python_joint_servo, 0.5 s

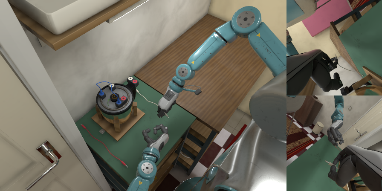R joints 120 22 -142 105 -3 12 93, 444 -42 98, 4 8 -100, 6 99 8, 0, tips 18 36 106, 19 54 108, 7 45 62. L joints 54 57 -85 126 -40 -9 12, 433 55 125, 88 -42 -24, 43 90 0, 14, tips 17 -27 106, 17 -67 108, 7 -44 74. Torso joints 292. Base. Camera 180 386 911, 40 -44 -80, -73 -68 0
right.servo_j([2.103, 0.379, -2.486, 1.838, -0.060, 0.205, 1.616])
right.gripper.move(0.000)
right.move_thumb(0.018, 0.036, 0.106)
right.move_index(0.019, 0.054, 0.108)
right.move_middle(0.007, 0.045, 0.062)
left.servo_j([0.942, 0.994, -1.491, 2.199, -0.703, -0.153, 0.205])
left.gripper.move(0.014)
left.move_thumb(0.017, -0.027, 0.106)
left.move_index(0.017, -0.067, 0.108)
left.move_middle(0.007, -0.044, 0.074)
torso.move(0.292)
base.move(0.000, 0.000, 0.000)

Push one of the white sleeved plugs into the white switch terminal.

right.servo_j([2.324, 0.483, -2.445, 2.035, -0.166, 0.161, 1.479])
right.move_thumb(0.019, 0.048, 0.099)
right.move_index(0.022, 0.041, 0.099)
right.move_middle(0.007, 0.045, 0.061)
left.servo_j([0.945, 0.993, -1.493, 2.199, -0.701, -0.155, 0.204])
left.gripper.move(0.013)
